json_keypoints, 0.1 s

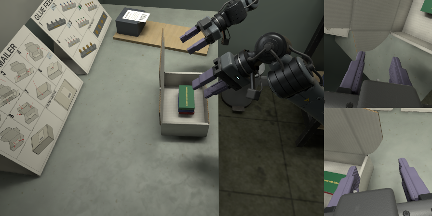R 567 -190 158, 85 25 -47, 28 -96 -2, 66. L 560 128 251, 70 -8 -71, -71 0 -71, 42. Base. Camera 689 629 791, -2 -63 -78, -100 3 0
{"right": {"points": [465.1, -221.0, 213.8, 554.7, -149.2, 158.4, 578.5, -231.6, 156.6]}, "left": {"points": [475.8, 137.8, 335.4, 538.2, 128.1, 228.7, 582.2, 128.3, 272.6]}, "base": [0.0, 0.0, 0.000]}

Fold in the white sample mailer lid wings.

{"right": {"points": [483.9, -255.8, 230.6, 562.3, -169.6, 182.0, 598.8, -239.3, 180.9]}, "left": {"points": [511.5, 114.2, 373.6, 573.9, 100.2, 267.4, 617.4, 96.4, 311.7]}, "base": [0.1, 0.0, 0.000]}
